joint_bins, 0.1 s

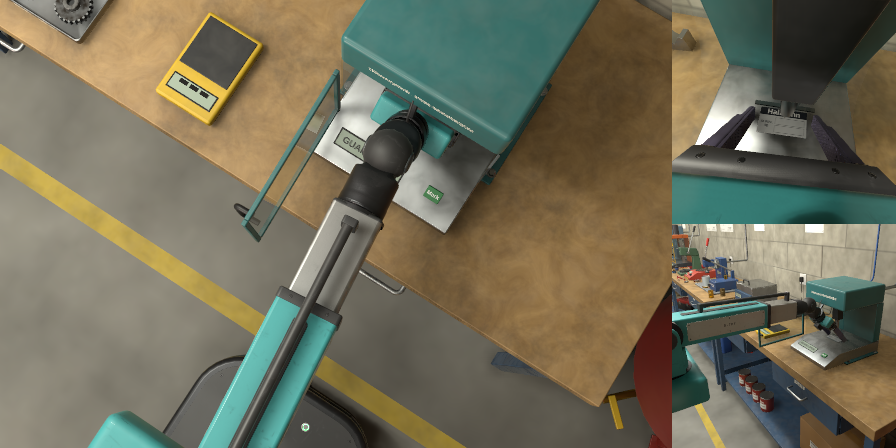R joints -6 86 125 -6 -44 9, 873 71 77, 68 0 -73, 1 -100 0, 106. Torso joints 672. Camera 422 -31 1441, 12 9 -99, 54 -84 -1

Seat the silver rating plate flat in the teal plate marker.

128 129 126 128 127 128 211 128
